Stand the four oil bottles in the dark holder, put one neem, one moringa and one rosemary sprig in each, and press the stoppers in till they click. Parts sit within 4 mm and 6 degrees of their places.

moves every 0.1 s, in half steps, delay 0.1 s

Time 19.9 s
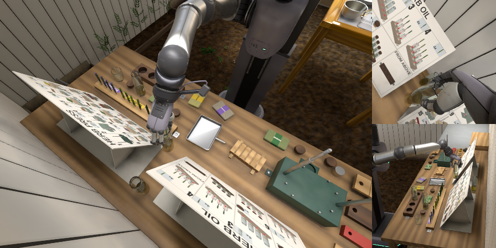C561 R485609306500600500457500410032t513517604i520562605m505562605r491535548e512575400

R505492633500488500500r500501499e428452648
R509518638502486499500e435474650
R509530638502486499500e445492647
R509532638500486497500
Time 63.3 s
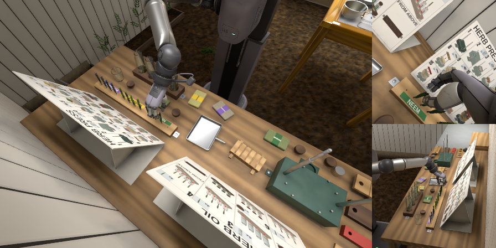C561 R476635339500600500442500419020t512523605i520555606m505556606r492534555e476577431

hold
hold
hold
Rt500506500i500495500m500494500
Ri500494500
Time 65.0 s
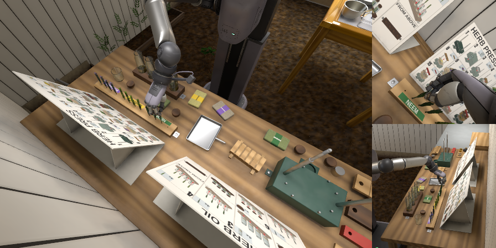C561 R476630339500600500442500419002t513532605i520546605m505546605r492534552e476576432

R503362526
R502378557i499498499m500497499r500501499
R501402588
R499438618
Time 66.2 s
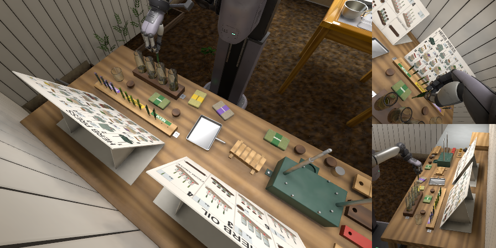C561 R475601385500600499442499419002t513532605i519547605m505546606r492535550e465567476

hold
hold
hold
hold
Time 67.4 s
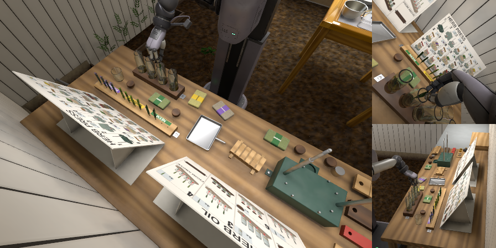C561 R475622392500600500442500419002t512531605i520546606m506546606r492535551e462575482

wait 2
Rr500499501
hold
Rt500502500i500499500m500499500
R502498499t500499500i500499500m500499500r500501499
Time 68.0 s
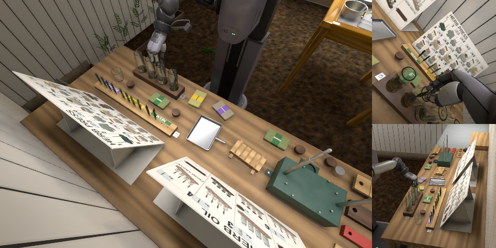C561 R475624392500600500442500419002t512531605i520547605m506546606r492534552e461576482

Rt500498500i500502500m500502500
Rt500497500i500503500m500503500
Rt500496500i500505500m500505500
Rt500493500i500508500m500508500r500500501
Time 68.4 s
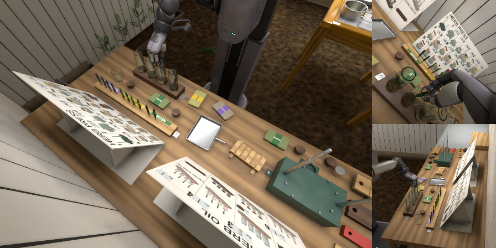C561 R475624392500600500442500419006t512529605i520548605m506548606r492535551e461576482

Ri500506500m500507499r500499503
Rm500504499r500499503
Rt500499500r500499503
hold
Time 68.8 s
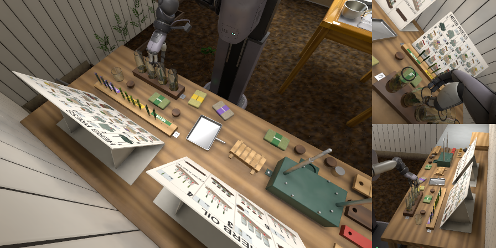C561 R475624392500600500442500419020t512523605i520555605m506556605r492534554e461576482

hold
hold
R500488497
R501468494
R501456472e504484476
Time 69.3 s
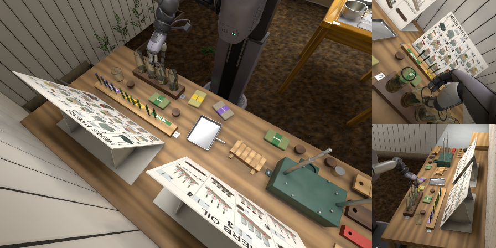C561 R475624392500600500442500419020t512523605i520555605m506556605r492534555e461576482

R498458436
R493470401
R490484378
R490492368
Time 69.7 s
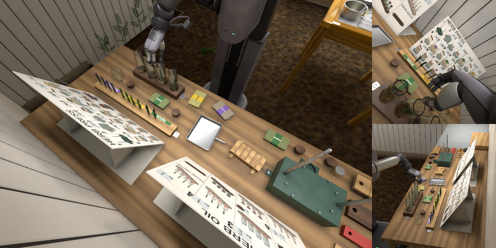C561 R474617384500600500442501419020t512523605i520555605m506556605r492534555e463572474

R490498368
R490500368
R490502371
R491510382
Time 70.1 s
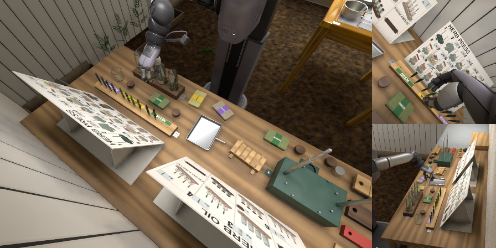C561 R472617362500600501442501419020t512523605i520556605m506556605r492534555e467569455

R494524405
R496540437
R498554466
R499564486
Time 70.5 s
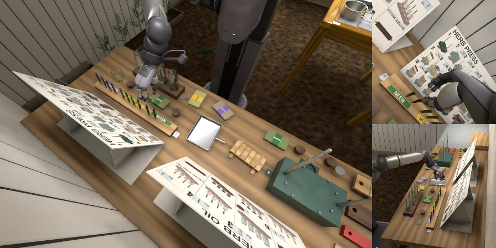C561 R470620345500600501442501419020t512523605i520556605m506556605r492534555e473572439

R502568496
R503566500
R503560500
R501546502
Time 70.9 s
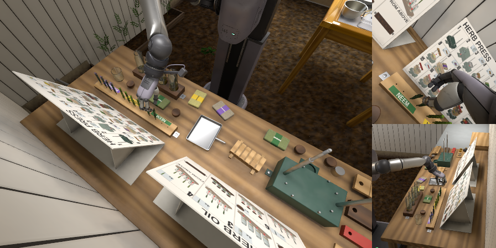C561 R470631343500600500442500419020t512523605i520556605m506556605r492534555e472576437

R503528500
hold
hold
hold
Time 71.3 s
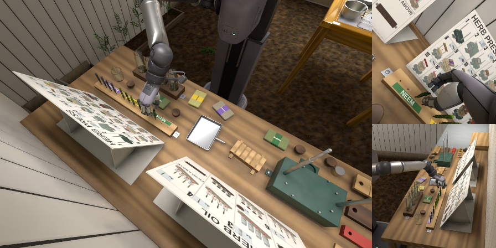C561 R470637343500600500442500419020t512523605i520556605m506556605r492534555e472578436

hold
Rt500507499i500495500m500495500
hold
Rt500506500i500495500m500495500
Rt500504500i499495500m500495500
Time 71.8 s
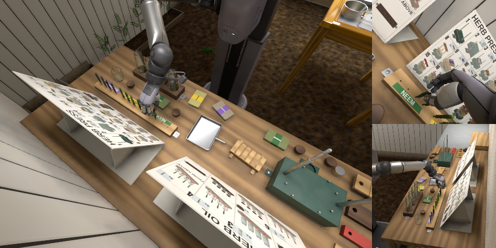C561 R470637343500600500442500419011t512528604i520551605m506552605r492534555e472578436

Rt500504500i500495500m500495500
Rt500505500i500494500m500495500
Rt501500500i500494500
Rt501504499i499498499m499498499
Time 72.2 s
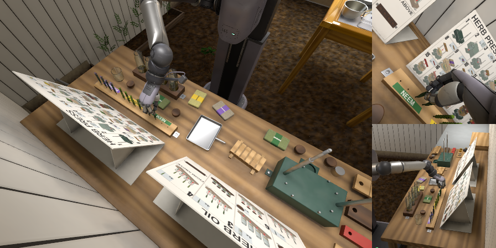C561 R470637343500600500442500419003t512531605i521546606m506547606r492534555e472578436

Rt501507497i499498498m499498498r500500498
Ri499499498
R501486502t500507498i499497498m500496499r500500497
R501466502
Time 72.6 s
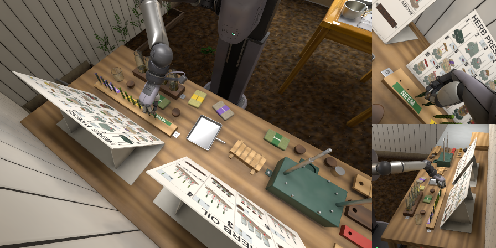C561 R470637343500600500442500419002t513532604i520546606m505547605r492534553e472578436

R501434502i499495499r500501498
R503404500m500497499
R502380503
R503368510
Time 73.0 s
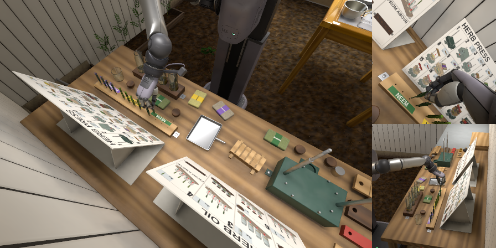C561 R470626343500600500442500419001t513532605i520545606m505546606r492535551e473575437

R499372528
R496386557
R491412586e473470579
R488442611r500500499
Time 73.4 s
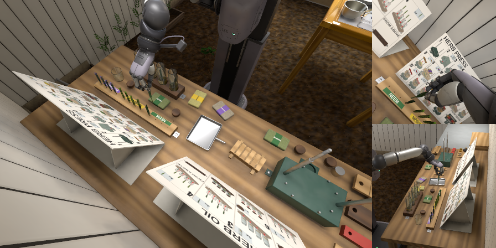C561 R469606349500600500442500419001t513532605i520545606m505546606r492535551e474568442

R486468625t500507498
R485486634m500496498
R485494636
R485500636
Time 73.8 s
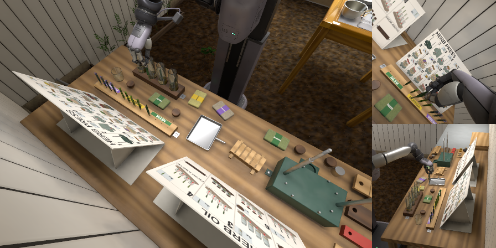C561 R467601369500600500442499419001t513532605i520545606m505546605r492535550e467566460

R485502634
R486504628
R489510613
R492516590
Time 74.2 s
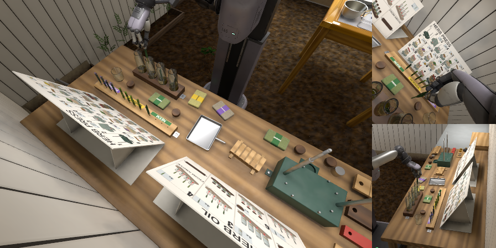C561 R464601391500600499442499419001t513532605i520545606m505546605r492535550e463571481

R496516559
R498512530
hold
R501502502
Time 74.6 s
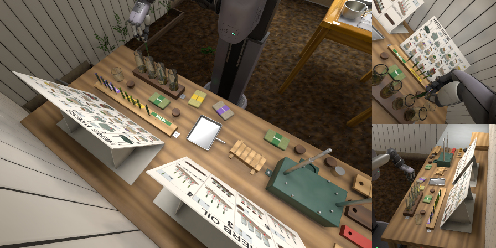C561 R463603400500600500442500419001t513532605i520545606m505546605r492535550e462577492

hold
hold
R502522499t499506498m500497499
R502546499
R500578500t499505499
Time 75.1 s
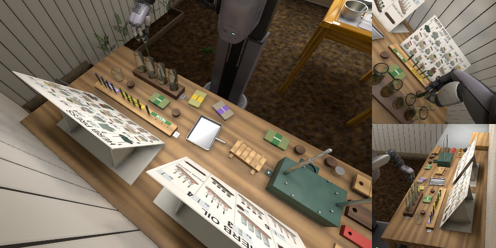C561 R463605400500600500442500419001t512532605i520545606m505546606r492535550e462578492

R498594501i499497499m500497499r500500501
R500594500
R501578502
R503550500r500500501
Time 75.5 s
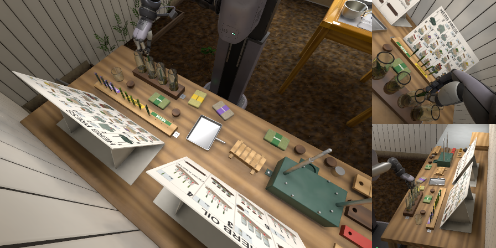C561 R462619401500600500442500419002t512531605i520545606m506546606r492535551e461583494

hold
hold
hold
hold
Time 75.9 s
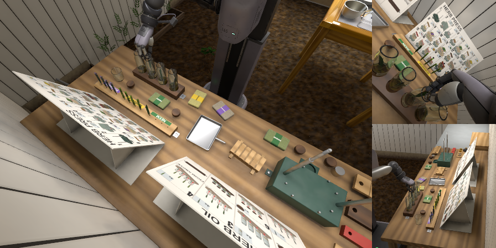C561 R462624401500600500442500419002t512531605i520545606m506546606r492535552e461585494

Rt500504499i500498499m500498499
Rt500501500i500499500m500499500
Rt500499500i500501500m500501500
Rt500498500i500502500m500502500
Rt500497500i500504500m500504500
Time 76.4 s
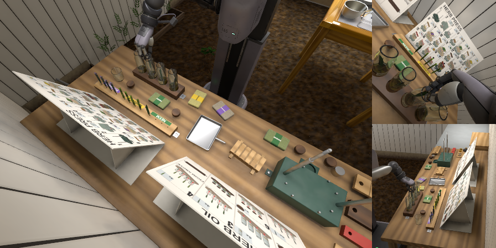C561 R462624401500600500442500419003t512530605i521546606m506547606r492535552e461585494

Rt500496500i500505500m500505500
Rt500493499i499509499m500508499r500500502
Rr500499503
hold
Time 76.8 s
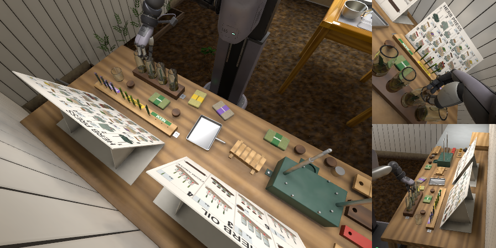C561 R462624401500600500442500419013t512526605i520551606m506552606r492535552e461585494

Rt501499500i500501500m500501500
Rr500500501
hold
R500494500
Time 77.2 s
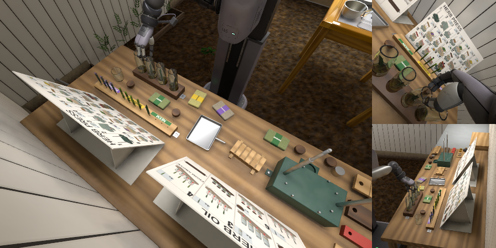C561 R462624401500600500442500419021t512523604i520556605m506556605r492534555e461585494

R500478500
R502456496
R504434479
R505424455
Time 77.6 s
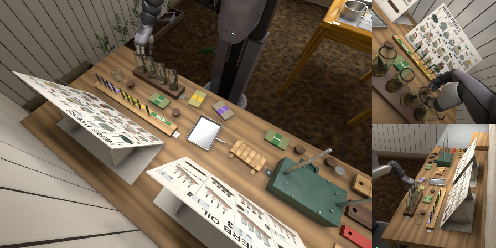C561 R462621401500600500442500419020t513523605i520555605m506556605r492534555e461584494

R505444422e501450423
R506474394
R506502375
R506512368
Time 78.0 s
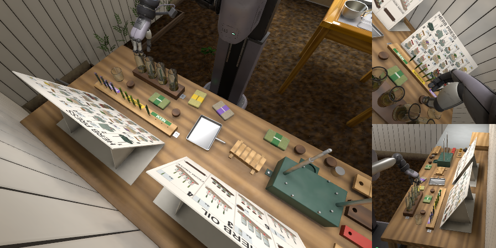C561 R462612388500600501442501419020t513523605i520555605m506556605r492534555e462574478

R506516365
R506516365
R506516368
R506518375
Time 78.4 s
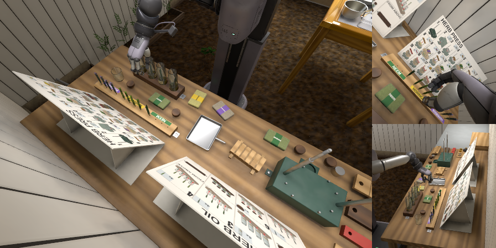C561 R463614369501600501442501419020t513523605i520555605m506556605r492534555e464571463

R505528397
R505540422
R503554455
R501562479
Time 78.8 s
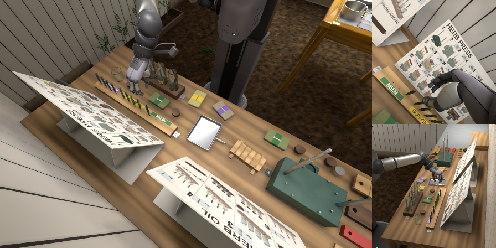C561 R464618351501600501442501419020t513523605i520555605m506556605r492534555e469572445

R502568493
R503568498
R503564500
R503556500
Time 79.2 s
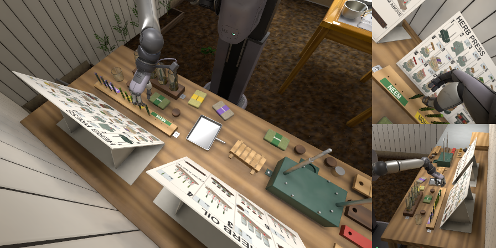C561 R464631348500600500442500419020t513523605i520555605m506556605r492534555e469577442

R501536502
R501518502
hold
hold
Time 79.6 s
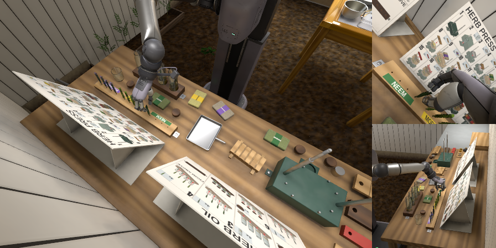C561 R464637348500600500442500419020t513523605i520555605m506556605r492534555e468579441

hold
Rt500505500i500497500m499496500
Ri500496500m499495500
Rt500505500i500496500m500495500
Rt500505500i500496500m500495500
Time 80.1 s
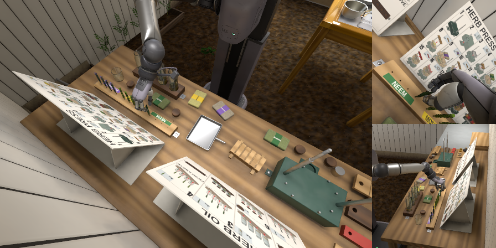C561 R464637348500600500442500419014t513526605i520553605m505553605r492534555e468579441

Rt500505500i500496500m500495500
Rt500505500i500496500m500495500
Rt500505500i500495500m500495500
Rt500500499i501500500m500494500
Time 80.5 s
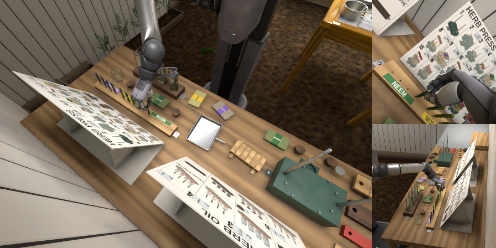C561 R464637348500600500442500419004t513531605i520549605m505547606r492534555e468579441

Rt500505498i499498499m500499499
Rt500508497m500499498r500500498
R503496500t500507498i499497499m500500499
R503476500t500505499m500499499r500500497
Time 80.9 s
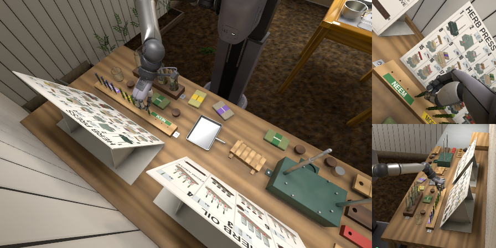C561 R464637348500600500442500419002t513532604i520548605m505545605r492534555e468579441

R503450500
R502416503m500498499r500501498
R500390510
R497378528
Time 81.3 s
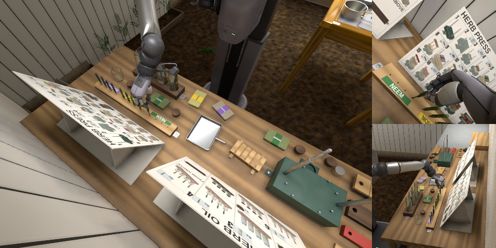C561 R464631348500600500442500419002t513532605i520548605m505546605r492534552e469577442

R492380552
R485400581e481472579
R479420603t501505498i499496499r500500499
R476442618t501506498
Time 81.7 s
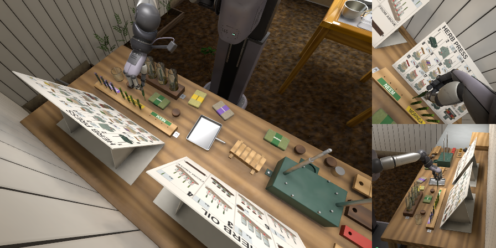C561 R462612355500600500442500419002t513532605i520548605m505546605r492535551e468570450

R475456627
R474466632r500500499
R473472633
R473474633
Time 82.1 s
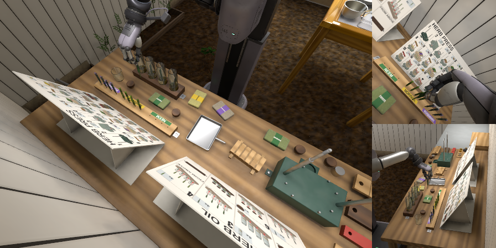C561 R457603375500600499442499419002t513533604i520548606m505546605r492535550e464570469

R474476632
R475482627
R477494617
R482514590
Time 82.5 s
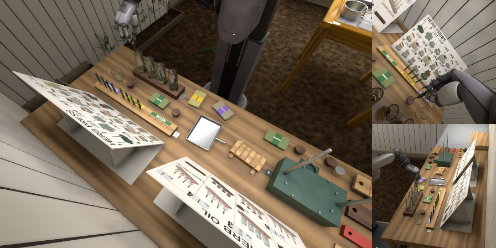C561 R453599397500600499442499419002t513533604i520548606m505546605r492535550e462576489

R490528561
R495526532
R500516513
hold
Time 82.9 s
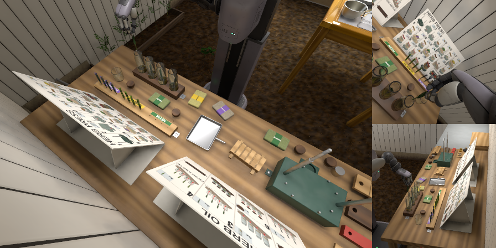C561 R450602409500600500442500419002t513533604i520548606m505546605r492535550e463584499

hold
hold
hold
R500522497
R501546494t501504499
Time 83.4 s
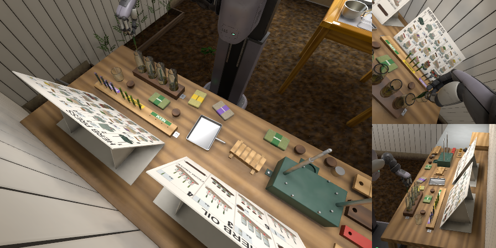C561 R450603410500600500442500419002t513533604i520548606m505546605r492535550e463585500

R499578496m500499500r500500501
R498594501i500497499
R500594503t501504499
R500580503r500500501
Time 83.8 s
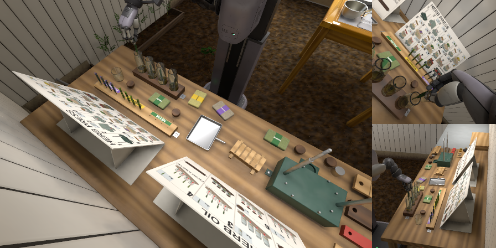C561 R449613409500600500442500419002t513532605i520548606m505546605r492535550e463589501

R501550502i499497499
R503526500
R503508500r500500501
hold
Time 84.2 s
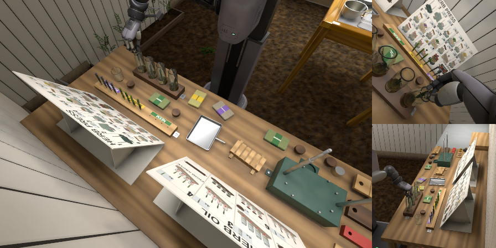C561 R449624410500600500442500419002t513532605i520548606m505546606r492535551e463593503

Rt500503499
hold
Rt500502500i500499500
R502498499t500501500i500501500m500501500
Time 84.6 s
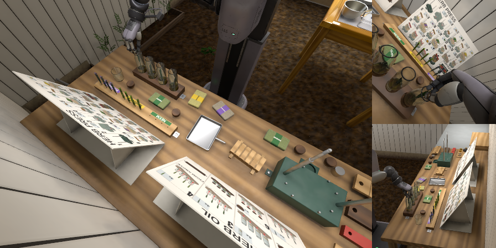C561 R449624410500600500442500419002t513532605i520548606m505546606r492535552e463593503

Rt500499500i500502500m500502500
Rt500497500i500503500m500503500
Rt500496500i500504500m500504500
Rt500492500i500507500m500509500r500500501
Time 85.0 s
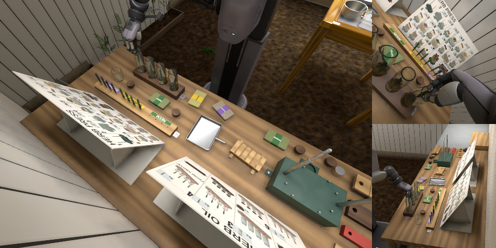C561 R449624410500600500442500419007t513530605i520551606m505548606r492535552e463593503

Ri500504500m500507500r500499502
Rr500499503
hold
hold
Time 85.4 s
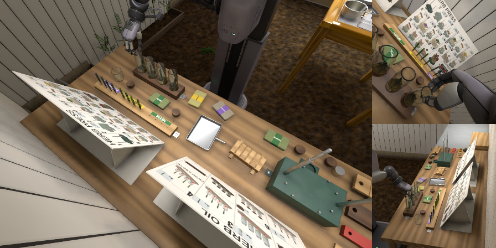C561 R449624410500600500442500419019t513523605i520556606m505555606r492534554e463593503

hold
hold
hold
R502498499
